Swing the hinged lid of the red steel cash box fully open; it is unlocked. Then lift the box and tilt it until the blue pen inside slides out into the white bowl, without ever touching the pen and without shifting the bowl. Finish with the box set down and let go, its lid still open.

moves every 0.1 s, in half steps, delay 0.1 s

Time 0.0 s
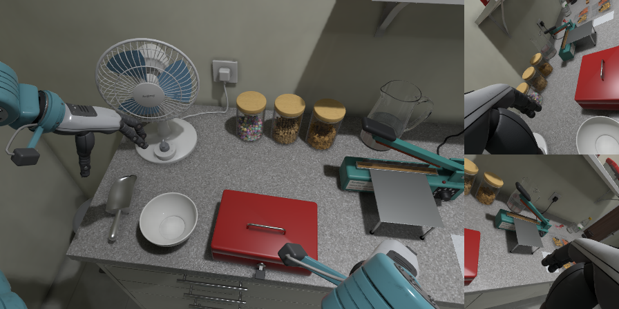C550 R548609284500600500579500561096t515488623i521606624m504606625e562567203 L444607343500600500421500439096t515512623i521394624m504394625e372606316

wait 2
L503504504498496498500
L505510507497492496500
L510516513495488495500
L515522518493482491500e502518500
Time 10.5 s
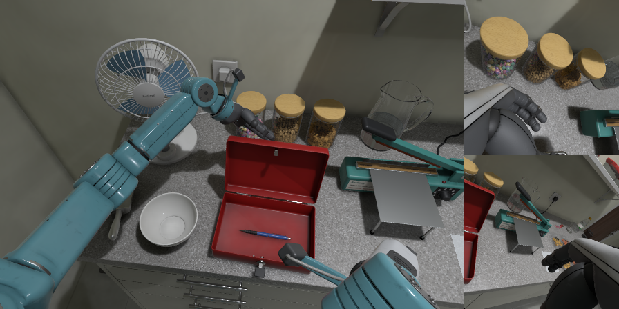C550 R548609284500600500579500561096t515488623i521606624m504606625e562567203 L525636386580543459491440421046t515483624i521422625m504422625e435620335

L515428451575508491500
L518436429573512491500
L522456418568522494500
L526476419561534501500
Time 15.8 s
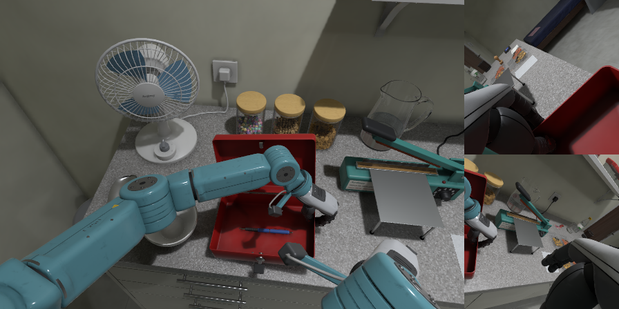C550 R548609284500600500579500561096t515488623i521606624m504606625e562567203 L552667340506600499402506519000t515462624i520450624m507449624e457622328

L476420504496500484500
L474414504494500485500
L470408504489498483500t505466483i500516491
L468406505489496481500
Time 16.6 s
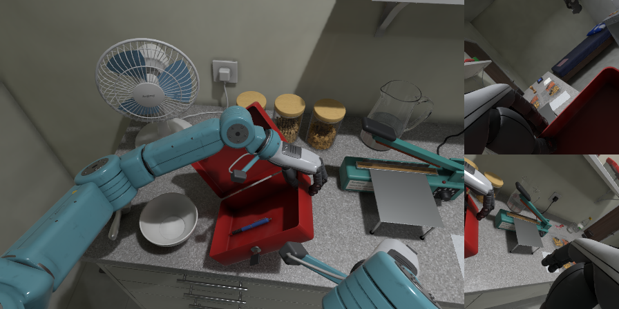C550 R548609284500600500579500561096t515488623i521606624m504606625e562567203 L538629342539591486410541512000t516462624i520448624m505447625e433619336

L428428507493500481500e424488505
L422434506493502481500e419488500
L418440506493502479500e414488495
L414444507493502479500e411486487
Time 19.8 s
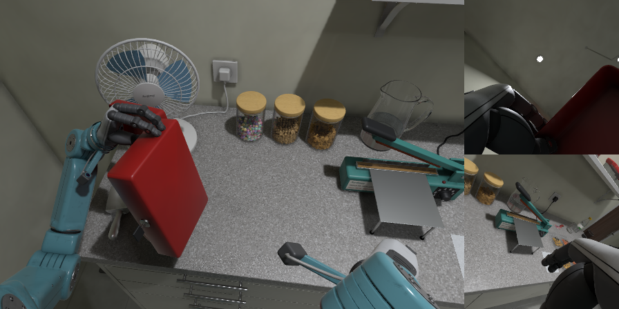C550 R548609284500600500579500561096t515488623i521606624m504606625e562567203 L463597350597497475501600491000t515463624i518451623m503451623e410659301

L471490498494496473500t504465482i502514493e553524476
L475492498494496473500e555522476
L479494497494496473500e549518476
L482496499496496472500i500512494
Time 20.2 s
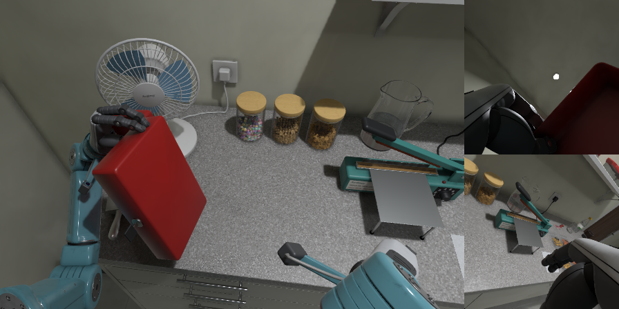C550 R548609284500600500579500561096t515488623i521606624m504606625e562567203 L457595349594473480524596486000t515463624i521451623m503452623e421664296

L482498499496496472500e562512479
L484500498494496473500t502465482i498510495
L488500500494496473500i495507497
L488498500494496475500
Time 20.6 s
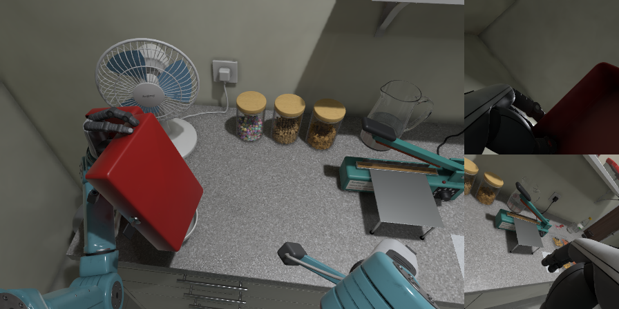C550 R548609284500600500579500561096t515488623i521606624m504606625e562567203 L453595350589457483541590484000t514463624i524451623m503450624e432665292

L490496498495496479500t505465482i497510495m502510494
L493496497497498482500i498513494m502511494
hold
L500494498499500496500
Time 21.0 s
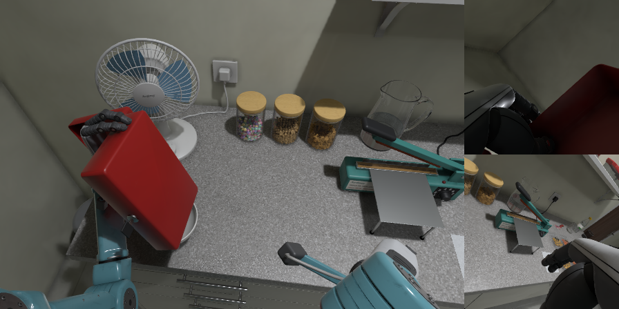C550 R548609284500600500579500561096t515488623i521606624m504606625e562567203 L450595350582444487554582482000t514461623i524450624m503449624e438666290

L500494498499500496500
hold
hold
hold
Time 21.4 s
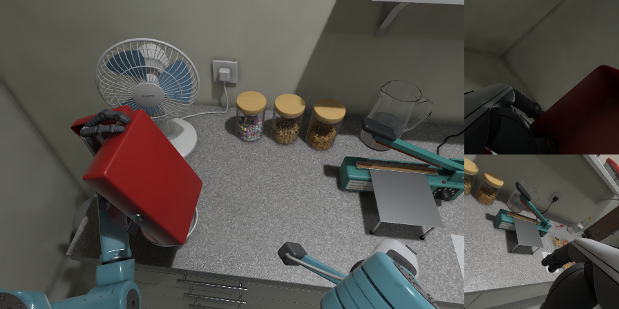C550 R548609284500600500579500561096t515488623i521606624m504606625e562567203 L450595350581442487555581482000t513462623i526451624m502449624e438666290

L502494498500500498500t507466482m503512493
hold
L504494497
L506490499503500504500i493513493
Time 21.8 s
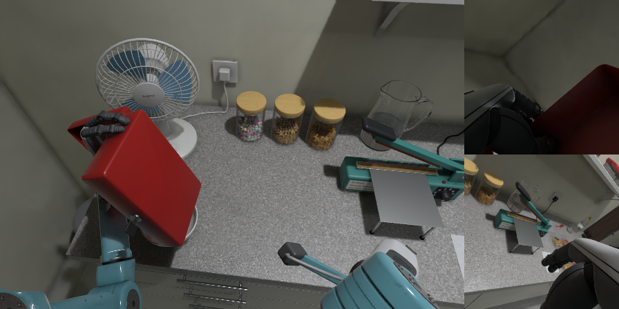C550 R548609284500600500579500561096t515488623i521606624m504606625e562567203 L450595350580442487556581482000t515462624i526451624m508449624e439666289

L508482499503500510500
L512474496505502518500
L518470495504502528500t507465482
L522472497505502534500
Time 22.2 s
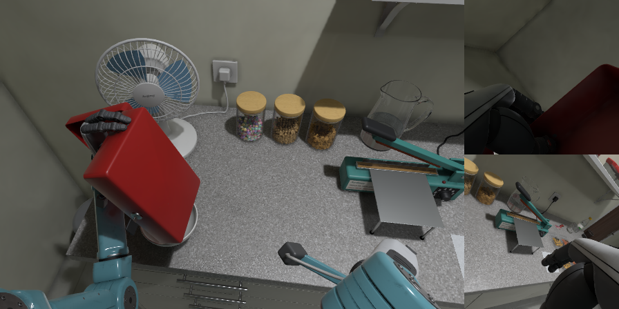C550 R548609284500600500579500561096t515488623i521606624m504606625e562567203 L453592350587454485544588483000t515462624i527451624m508450624e433665293

L524474496508504537500
L528482498508504537500t507465481i493513492m497512492
L532488497508504537500
L538492496506504538500
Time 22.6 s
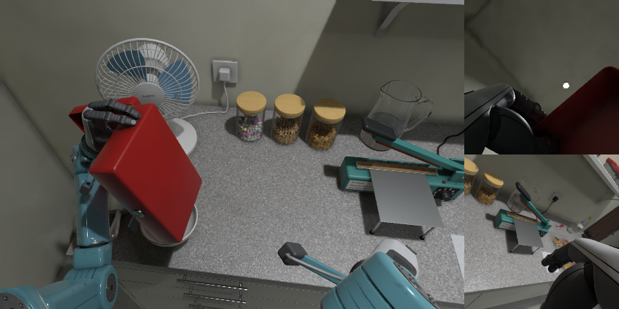C550 R548609284500600500579500561096t515488623i521606624m504606625e562567203 L458590350595477481521597487000t514463624i523451623m505450623e421662300

L540496496506502540500t510464481i498511495m501510495e444474529
L546500495506502540500e446470530
L552500494506504540500
L559504491506504540500
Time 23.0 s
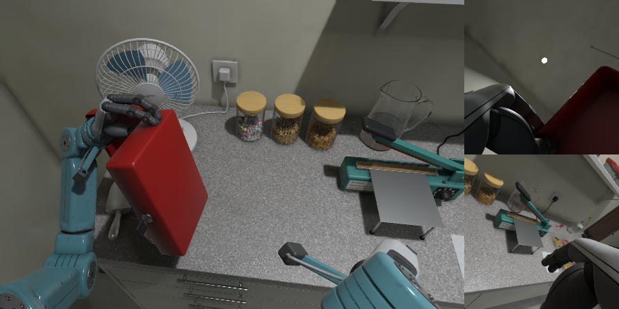C550 R547609284500600500579500561096t515488623i521606624m504606625e562567203 L469591349597510477488599492000t515464624i517451623m502452623e411656307

L563506490506504540500
L567506488508504539500
L569504488510504539500
L575504489510504539500
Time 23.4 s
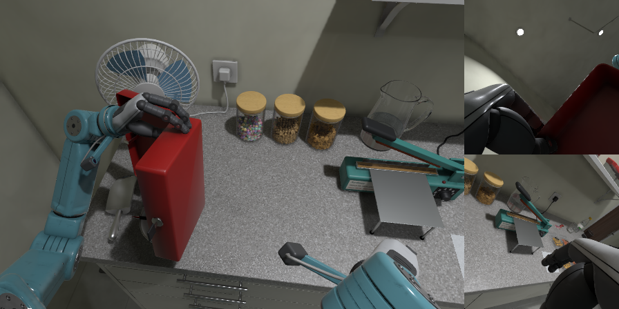C550 R548609284500600500579500561096t515488623i521606624m504606625e562567203 L482594346591534476464593498000t516463624i517451623m502452623e406647315

L582506492510502539500t506463480m503508495
L590512493512500539500
L594520492512500541500
L596526492510500539500t502464481m499511494
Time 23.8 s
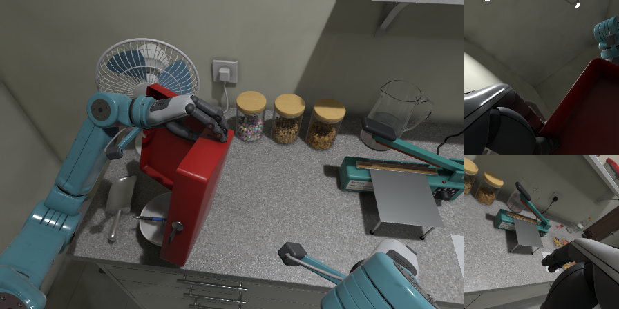C550 R548609284500600500579500561096t515488623i521606624m504606625e562567203 L503600344575562478438578507000t519463624i517450624m507450624e408634326

L596532494510498537500
L596538492512500537500
L594542492512500537500
L592546492510500539500
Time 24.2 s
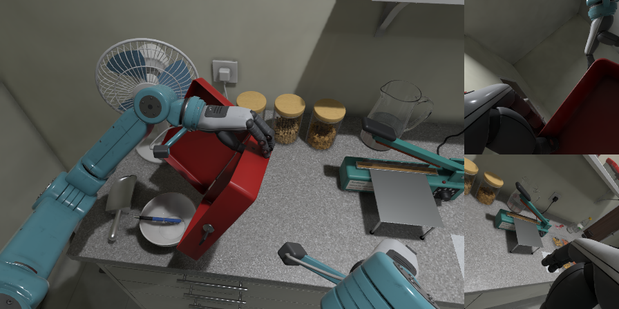C550 R548609284500600500579500561096t515488623i521606624m504606625e562567203 L523611343559579483422561512000t519463624i518450624m507449624e422627333

L590552491510500539500
L583558489512500537500t500464481m498513492
L577564490512502537500
L568566492513502534500i502514493
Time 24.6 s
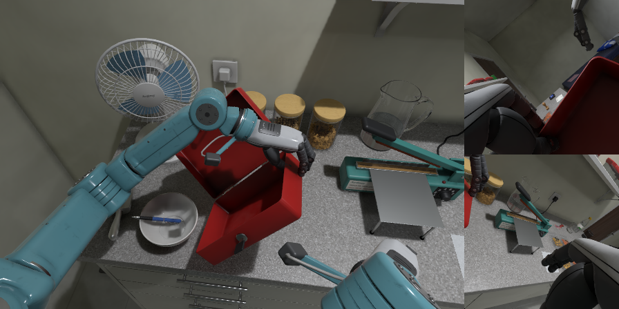C550 R548609284500600500579500561096t515488623i521606624m504606625e562567203 L538624342542590487411543515000t518462624i517449624m505449624e440624333

L555566492515504530500i503516492m501512493
L539562492514504526500
L527556492511504523500t500466482i502517492
L519552495509502519500m500514492
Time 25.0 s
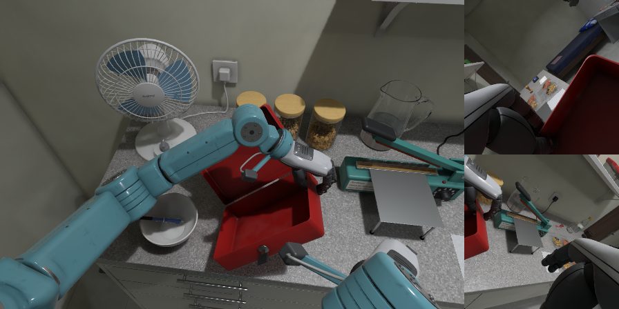C550 R548609284500600500579500561096t515488623i521606624m504606625e562567203 L548640341527596494406528520000t519462623i518448624m506448625e450624330

L512552496507502519500
L509558495505502519500t498467483i499516493
L512564496503502518500t498467482i498515493m502509495
L514572496503502518500
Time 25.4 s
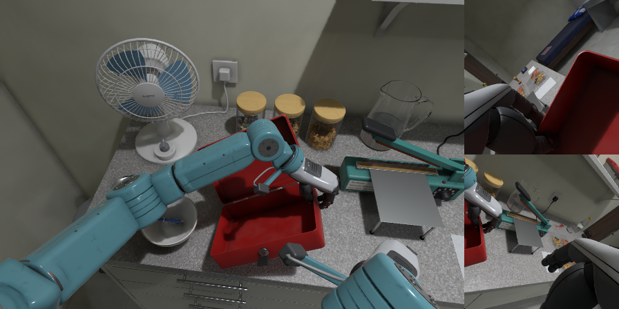C550 R548609284500600500579500561096t515488623i521606624m504606625e562567203 L552654341516599498404516523000t519460623i521447625m502451623e456626327

L514572496503502518500t497468483i499518492
L512568496502502516500i503521490
L510564497502500514500
L506554497501498510500t498470483m503511493
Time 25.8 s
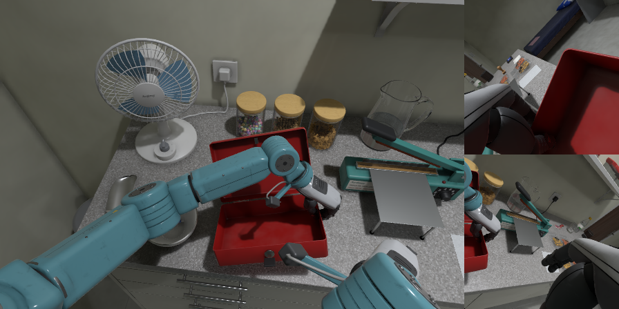C550 R548609284500600500579500561096t515488623i521606624m504606625e562567203 L554667340506600499403507524000t517459623i518446625m502450624e463627323

L504544497501500506500
L500536498503500504500
L498530500503500504500t497471484i500520490m500513492
L498530498
